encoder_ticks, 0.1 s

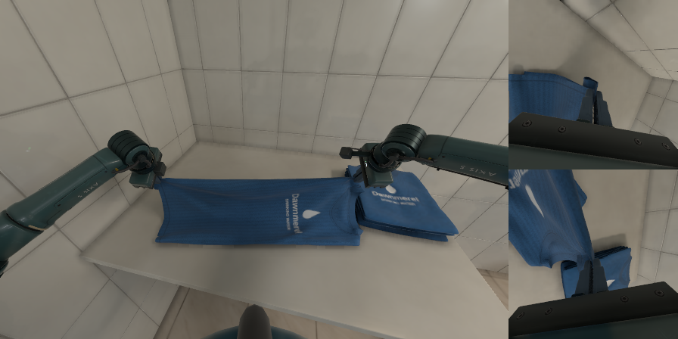R joints 99 61 -103 104 -114 65 -37, 560 -322 992, 52 -8 -85, 85 -3 52, 3. L joints 55 47 -48 98 -139 89 -55, 580 320 970, 51 19 -84, 86 -4 51, 4. Torso joints 402. Base. Head 0 36. Camera 117 0 1346, 81 0 -59, 0 -100 0
3174,2740,876,3227,753,2793,1624,3,2678,2588,1505,3167,467,3064,1428,4,402,0,0,2048,2049,2458

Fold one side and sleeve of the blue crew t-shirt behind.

3155,2707,874,3168,772,2780,1598,2,2686,2560,1492,3110,463,3049,1408,1,402,0,0,2048,2050,2458
